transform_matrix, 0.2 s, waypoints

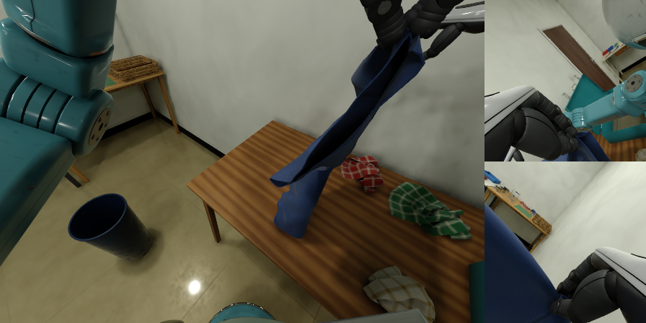R 559 -436 500, 29 17 -94, 83 44 34, 0, tips 15 37 124, 21 49 125, 4 50 125. L 274 -132 618, -10 -41 -91, 23 88 -42, 0, tips 14 -39 125, 21 -54 125, 5 -54 125. Base. Head -6 46. Camera 138 -8 633, 69 -7 -72, -10 -100 0
right matrix: -0.472 0.831 0.294 0.559 0.882 0.441 0.169 -0.436 0.011 0.339 -0.941 0.500; gripper: 0.000; thumb: 0.015 0.037 0.124; index: 0.021 0.049 0.125; middle: 0.004 0.050 0.125
left matrix: -0.969 0.225 -0.102 0.274 0.247 0.878 -0.409 -0.132 -0.003 -0.422 -0.907 0.618; gripper: 0.000; thumb: 0.014 -0.039 0.125; index: 0.021 -0.054 0.125; middle: 0.005 -0.054 0.125
base: 0.000 0.000 0.000
head: -0.099 0.800

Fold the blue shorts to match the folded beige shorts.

right matrix: -0.470 0.832 0.295 0.560 0.882 0.440 0.167 -0.437 0.009 0.339 -0.941 0.499; thumb: 0.019 0.068 0.110; index: 0.018 0.030 0.115; middle: 0.005 0.041 0.120
left matrix: -0.969 0.225 -0.103 0.274 0.247 0.878 -0.410 -0.131 -0.002 -0.422 -0.906 0.619; thumb: 0.019 -0.070 0.109; index: 0.019 -0.035 0.116; middle: 0.005 -0.044 0.120
base: -0.047 -0.011 0.001
head: -0.096 0.799
